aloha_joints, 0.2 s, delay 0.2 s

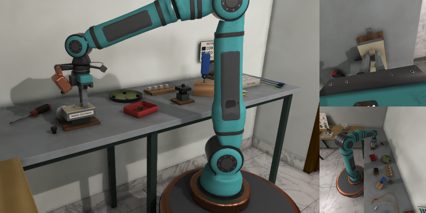R joints -54 0 112 0 68 -36, 397 462 84, 0 1 -100, -100 0 0, 14. Camera -589 780 435, 77 -54 -34, -56 -83 2
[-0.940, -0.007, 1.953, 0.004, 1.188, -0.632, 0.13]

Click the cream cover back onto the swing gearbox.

[-0.940, -0.007, 1.953, 0.004, 1.189, -0.632, 0.27]
